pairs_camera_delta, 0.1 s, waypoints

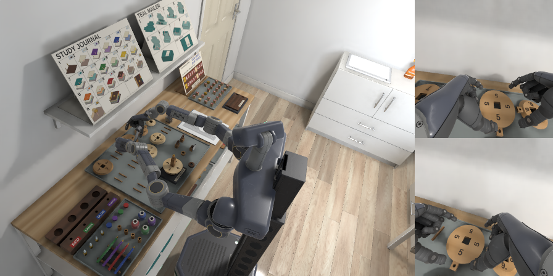R -431 -37 1729, -36 88 31, -87 -44 22, 59, tips 15 -4 124, 15 97 125, 6 44 74, -9 40 66, -22 39 59. L -457 22 1667, -4 2 100, 98 19 4, 59, tips 15 3 124, 15 -97 125, 6 -44 74, -10 -40 66, -21 -39 59. Base. Camera 1321, 15 -69 -70

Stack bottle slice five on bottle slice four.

R: position x=-1 y=+3 z=+3 rotation rx=-0.2 ry=-0.3 rz=+0.3 grip=-1 thumb thumb_x=+0 thumb_y=+1 thumb_z=+0 middle middle_x=+0 middle_y=+0 middle_z=+0 ring ring_x=+0 ring_y=+0 ring_z=+0 little little_x=+0 little_y=+0 little_z=-1 | L: position x=-1 y=+3 z=+3 grip=-1 thumb thumb_x=+0 thumb_y=+0 thumb_z=+0 index index_x=+0 index_y=+1 index_z=+0 middle middle_x=+0 middle_y=+0 middle_z=-1 ring ring_x=+0 ring_y=+0 ring_z=-2 little little_x=+0 little_y=+0 little_z=+0 | base forward=+0 left=+0 turn_left=+0.0
